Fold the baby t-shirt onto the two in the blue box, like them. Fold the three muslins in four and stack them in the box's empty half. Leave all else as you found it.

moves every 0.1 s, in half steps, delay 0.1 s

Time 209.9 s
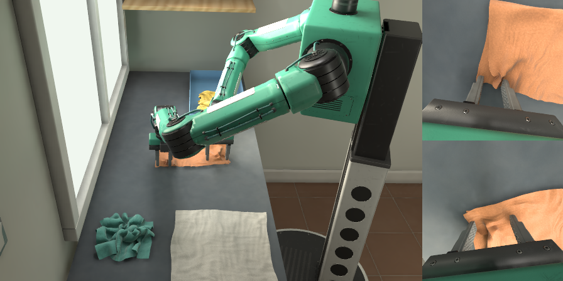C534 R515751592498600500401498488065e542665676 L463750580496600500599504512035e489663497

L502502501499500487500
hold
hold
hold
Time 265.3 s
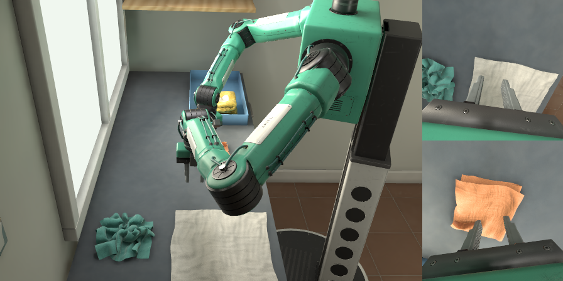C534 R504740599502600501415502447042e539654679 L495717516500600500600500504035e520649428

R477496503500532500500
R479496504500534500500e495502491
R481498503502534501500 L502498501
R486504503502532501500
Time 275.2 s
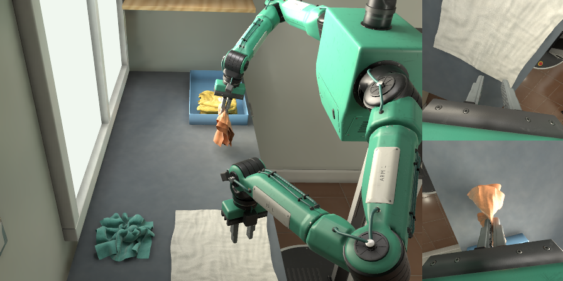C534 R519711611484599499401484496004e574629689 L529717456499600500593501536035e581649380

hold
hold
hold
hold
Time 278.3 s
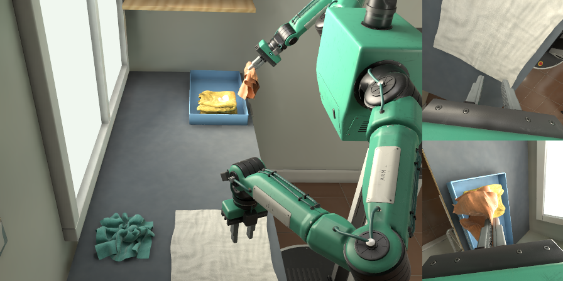C534 R548695683432573497427432497004e647585681 L529717456500600500593501536035e581649380

R504498588501502509500e454484511
R502498590501502509500
R502500590501500509500
R502500590501500509500
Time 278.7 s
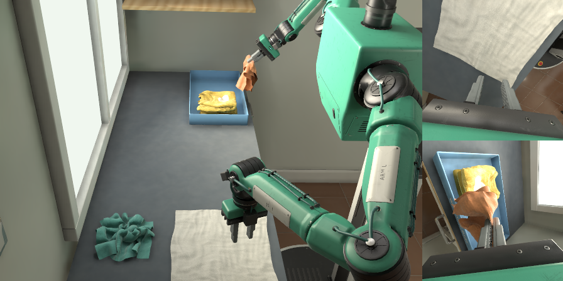C534 R548696703427569497432427497004e637581683 L529717456500600500593501536035e581649380

R500500589501500507500
R496502587501500507500
R481504583500502506500
R465504574500502504500
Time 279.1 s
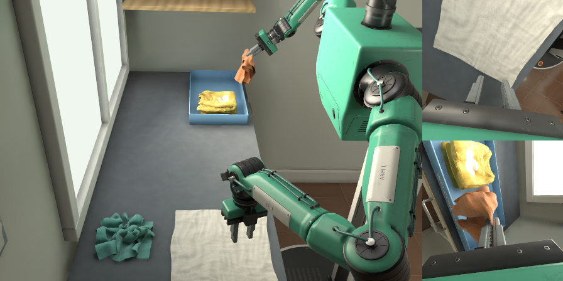C534 R547697722423564496436423497004e629585687 L529717456500600500593501536035e581649380

R442506560500500504500
R432506548
R438504530501502503500
R454500516
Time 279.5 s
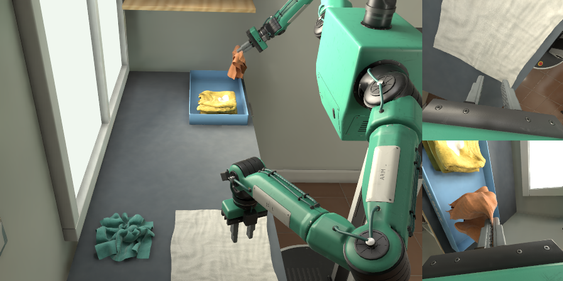C534 R536699736422562496438422497004e619594692 L529717456500600500593501536035e581649380

R479498504
hold
hold
hold
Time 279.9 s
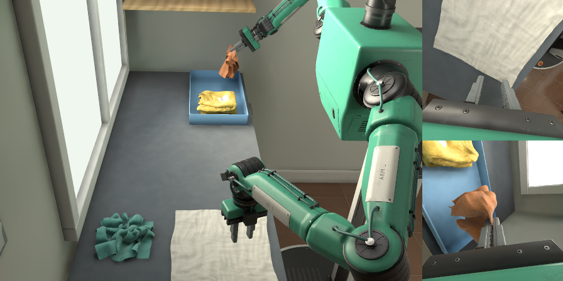C534 R529699739421562497438421498004e616597693 L529717456500600500593501536035e581649380

R501498498
hold
R502496496
R502496494
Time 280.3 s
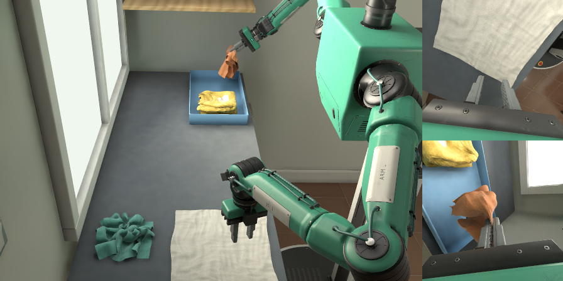C534 R529699739421562497438421498004e616597693 L529717456500600500593501536035e581649380

hold
hold
hold
hold
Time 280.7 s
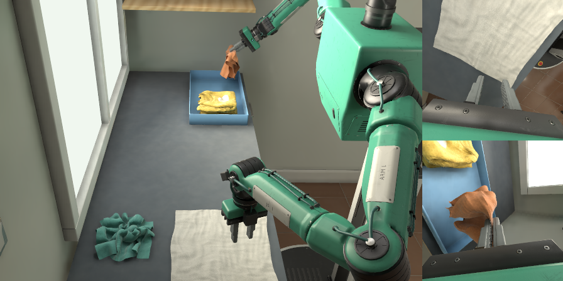C534 R529699738421562497438421498004e616597693 L529717456500600500593501536035e581649380

hold
hold
hold
hold
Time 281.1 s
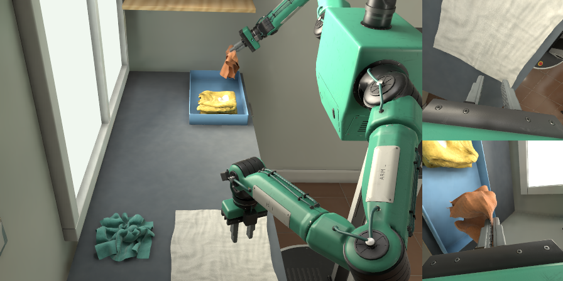C534 R529699738421562497438421498004e616597693 L529717456500600500593501536035e581649380

hold
hold
hold
hold
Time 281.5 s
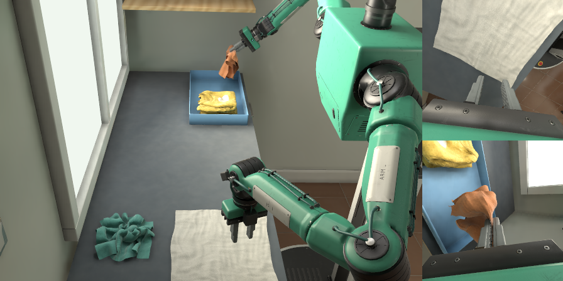C534 R529699738421562497438421498004e616597693 L529717456500600500593501536035e581649380

Re514512502
Re528520501
Re528522501
R503498499e523522501
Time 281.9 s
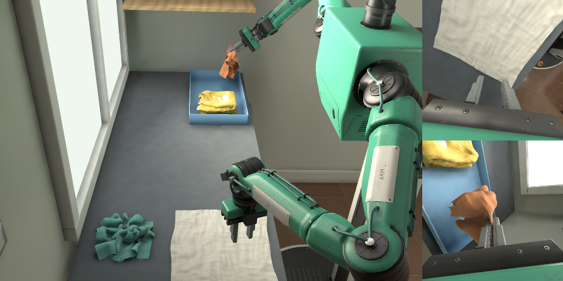C534 R529699738421562497438421498004e619599693 L529717456500600500593500536035e581649380

R503498499e528526501
Re526524500
R503498497e524524499
Re522522498
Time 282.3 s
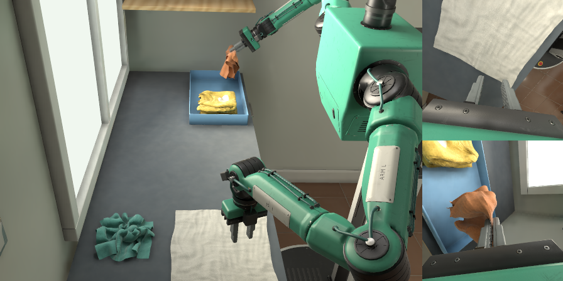C534 R529699738421562497439421497004e625604693 L529717456500600500593501536035e581649380

Re522526498
Re522528498
Re520526498
R503498499e519524497
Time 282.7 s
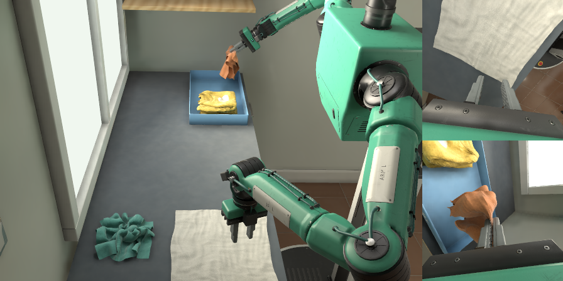C534 R529699738421562497438421497004e630609692 L529717456500600500593501536035e581649380

Re519528497
Re521530496
Re521532496
R503498497e519534495 Le500502500
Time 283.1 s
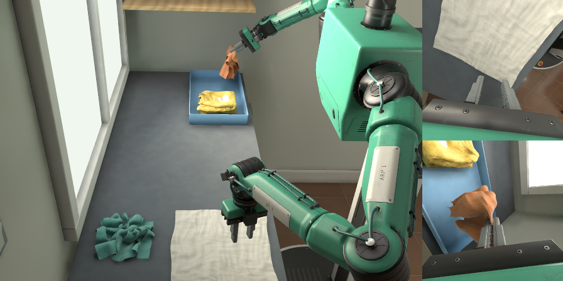C534 R529699738421562497438421497004e635615691 L529717456500600500593501536035e581649380

Re518536494
Re518536492
R503498497e516540494
R502498496499500502500e511538494
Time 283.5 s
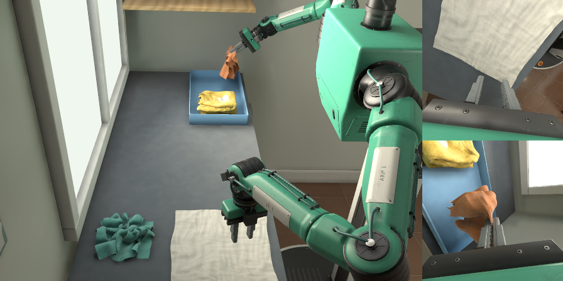C534 R529699738421562497438421497004e639623690 L529717456500600500593501536035e581649380

Re512540492
Re513544490
Re511548489
Re512550486
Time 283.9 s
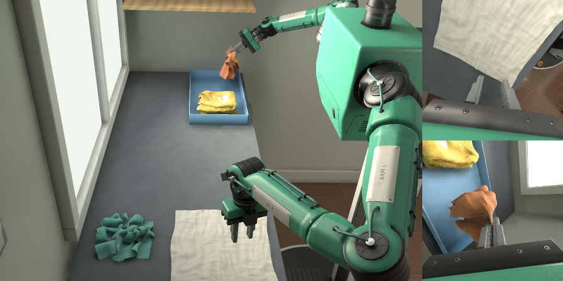C534 R529699738421561497439421497004e643632688 L529717456500600500593500536035e581649380

R502498496e508552486
Re504556484
R501498498498500499500e501558483
Re497560481
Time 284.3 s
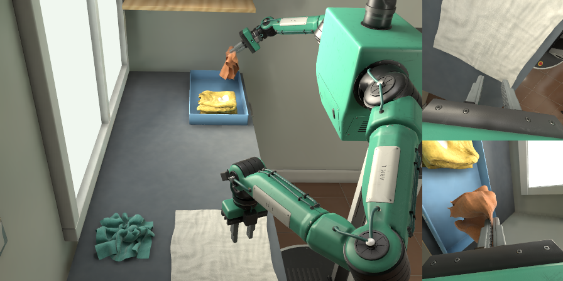C534 R529699738421561497439421497004e645643684 L529717456500600500593501536035e581649380

Re496562479
R502496496e493556480
Re494532489
hold
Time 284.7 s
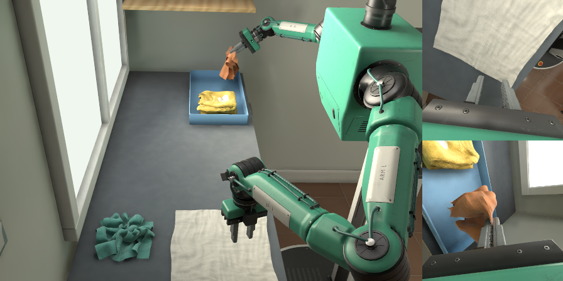C534 R529699738421562497438421498004e644656680 L529717456500600500593501536035e581649380

hold
hold
hold
hold
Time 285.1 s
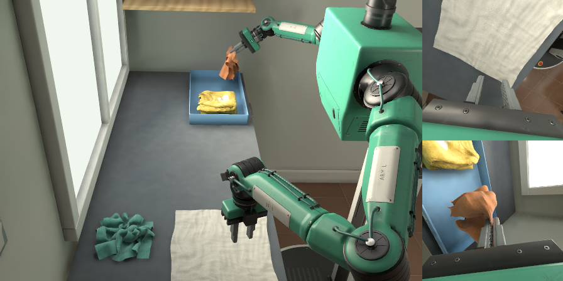C534 R529699738421562497438421498004e644657680 L529717456500600500593501536035e581649380

hold
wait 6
Re501506503 Le498504499
L501498498
Re501510503 Le499512497
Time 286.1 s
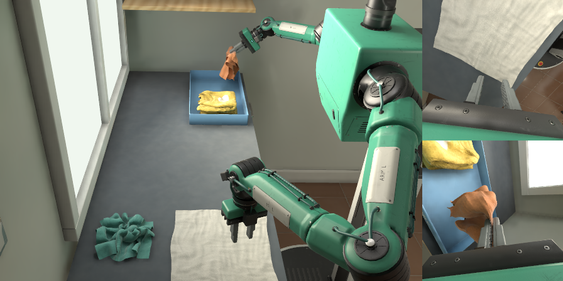C534 R529699738421562497438421498004e644657680 L529717456499600500593501536035e581649380

Re503512503 Le501516498
R503496499e503516503 Le499520497
Re503518503 Le499518497
Re503520503 Le497520497
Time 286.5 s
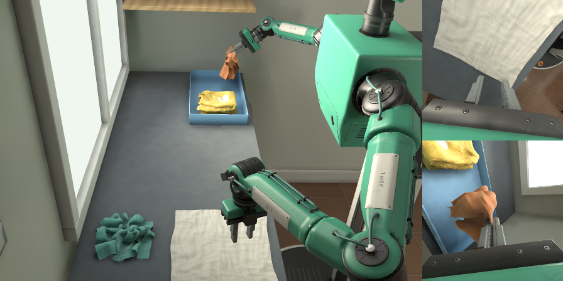C534 R529699738421562497438421498004e645660680 L529717456499600500593501536035e581652380

Re503522503 Le497522497
Re502524505 L503498499e497526497
Re502524505 Le497528497
Re502526505 L501498498e496528498
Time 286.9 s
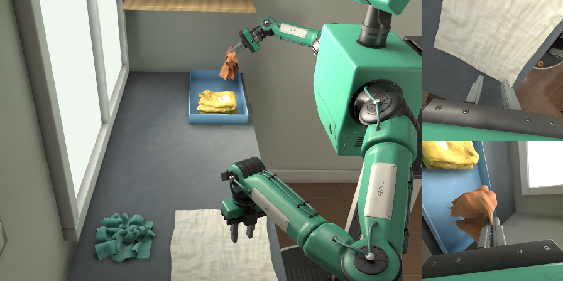C534 R529699738421562497438421498004e645665681 L529716456499600500593501536035e581657379

R501494498e500526504 Le496528498
Re500526504 Le496528498
Re500526504 Le494526498
Re500528504 L501498498e494528500
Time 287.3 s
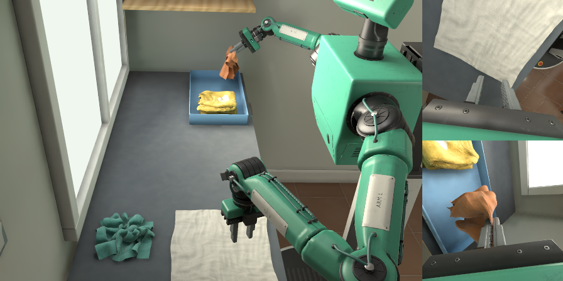C534 R529699738421562497438421498004e646670682 L529716456499600500593501536035e580663378

Re498528504 Le494530500
Re498526506 Le494528500
Re498528506 Le494528500
R503498499e498530506 Le494530500
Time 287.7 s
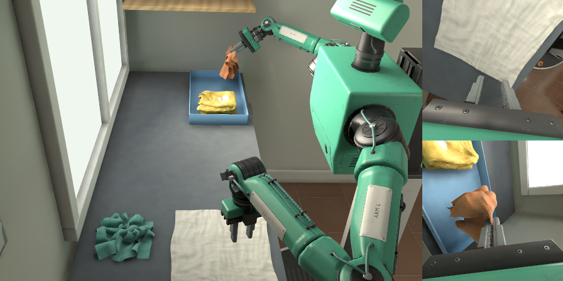C534 R529699738421562497438421498004e646676683 L529716456500600500593501536035e579669378

Re496530505 Le491530501
Re496530505 L501500498e491530501
Re496530505 Le491530501
Re493532506 Le490530502
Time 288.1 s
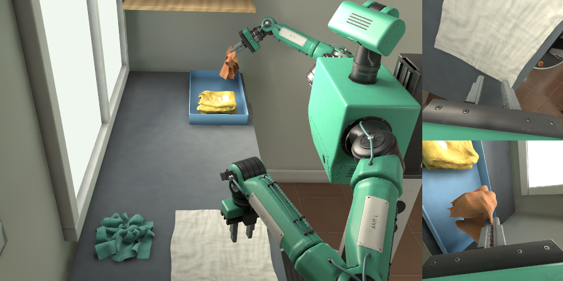C534 R529699738421562497438421498004e645683684 L529716456499600500593501536035e577675378

Re494526504 Le491526501
Re496520505 Le493520501
R501498498
Re497512503 L501502498e495514502
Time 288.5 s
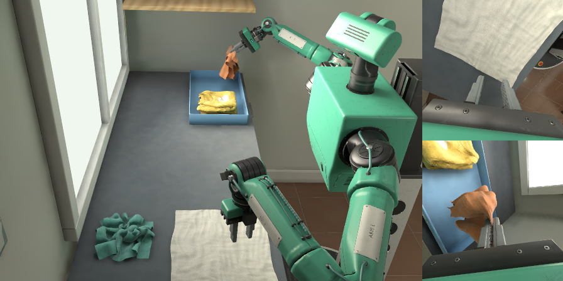C534 R529699738421562497438421498004e644689685 L529716456499600500593501536035e576681378

Le495514502
R503500499
hold
hold
